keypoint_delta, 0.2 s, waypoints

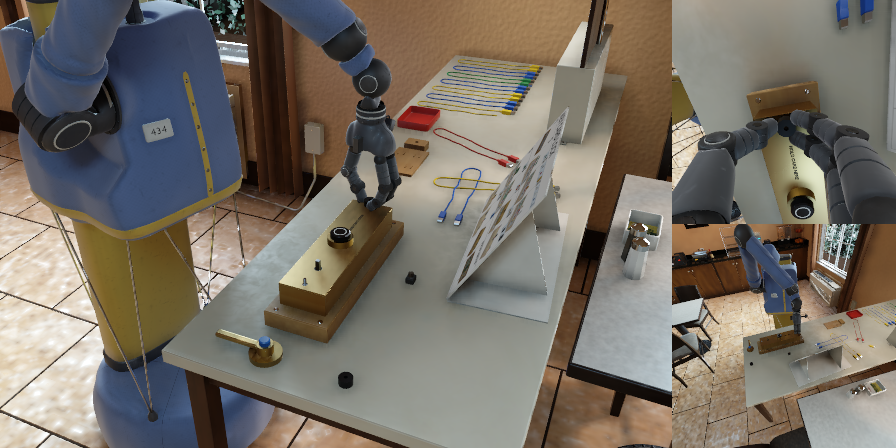R 61 708 1268, -1 100 0, 78 1 -63, 14, tips 0 -19 177, 15 17 177, -15 18 178. Base. Camera 816, -1 52 85, 100 1 0

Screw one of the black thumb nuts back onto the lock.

R501500500517499496484499503t500509497i500496499m500495498 B500500500
